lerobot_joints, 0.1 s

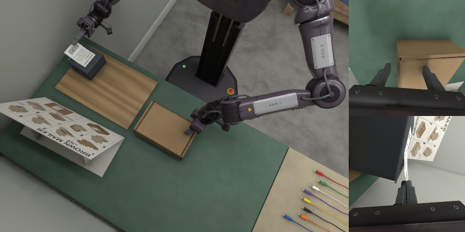R joints -32 24 26 76 -12 37 96, 398 -538 905, 100 -7 -7, 9 33 94, 0. L joints 53 46 -84 98 -49 -23 35, 457 107 881, 20 -29 -93, 98 -1 21, 70. Torso joints 860. Base. Camera 773 167 1974, -27 -13 -95, -51 86 3
{"right_j1.pos": -31.8, "right_j2.pos": 23.7, "right_j3.pos": 26.4, "right_j4.pos": 76.3, "right_j5.pos": -12.1, "right_j6.pos": 36.9, "right_j7.pos": 95.7, "right_grip.pos": 0, "left_j1.pos": 53.0, "left_j2.pos": 45.7, "left_j3.pos": -84.1, "left_j4.pos": 98.5, "left_j5.pos": -48.9, "left_j6.pos": -22.8, "left_j7.pos": 34.7, "left_grip.pos": 64, "t1.pos": 860.1, "forward.pos": 0.0, "left.pos": 0.0, "turn_left.pos": 0.0}

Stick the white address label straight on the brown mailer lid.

{"right_j1.pos": -35.1, "right_j2.pos": 24.9, "right_j3.pos": 26.6, "right_j4.pos": 81.2, "right_j5.pos": -10.3, "right_j6.pos": 35.3, "right_j7.pos": 91.1, "right_grip.pos": 0, "left_j1.pos": 53.0, "left_j2.pos": 45.5, "left_j3.pos": -84.2, "left_j4.pos": 98.1, "left_j5.pos": -49.1, "left_j6.pos": -22.6, "left_j7.pos": 34.7, "left_grip.pos": 64, "t1.pos": 860.0, "forward.pos": 0.0, "left.pos": 0.2, "turn_left.pos": 0.0}
